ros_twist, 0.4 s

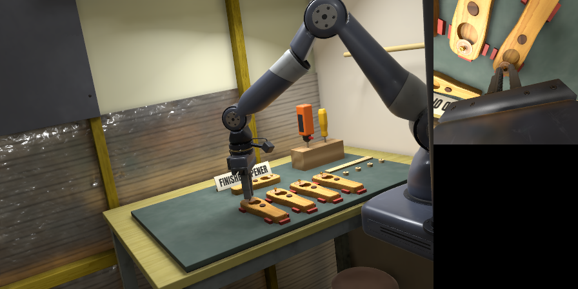R 409 338 60, 0 0 -100, -72 70 0, 16. Base. Camera -534 847 437, 89 -41 -20, -44 -88 -15

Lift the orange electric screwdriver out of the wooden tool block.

twist: {linear: {x: 0.000, y: 0.000, z: 0.118}, angular: {x: 0.00, y: 0.00, z: 0.00}}
gripper: {position: 0.016}
cmd_vel: {linear: {x: 0.000, y: 0.000}, angular: {z: 0.000}}
